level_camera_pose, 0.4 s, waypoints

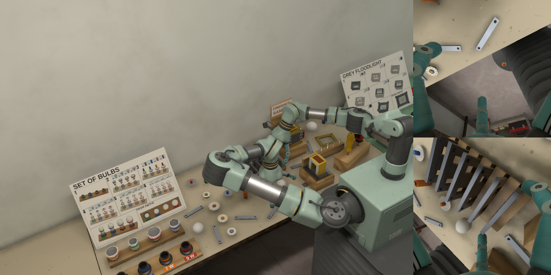R 162 1260 1368, -44 87 -22, 78 50 39, 142, tips 0 -112 126, 60 34 147, -60 35 147. L 124 1195 1079, 0 100 0, 90 0 44, 142, tips 0 112 126, 61 -35 147, -62 -36 147. Base. Camera 1344, -7 63 77, 99 12 0
R541815592456587478578550539142t500500500i500500500m500500500 L531799520500600500590500544142t500500500i500500500m500500500 B500500500

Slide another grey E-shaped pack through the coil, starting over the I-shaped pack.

R541816592456587478578550539142i492496500m508495500 Lm499501500
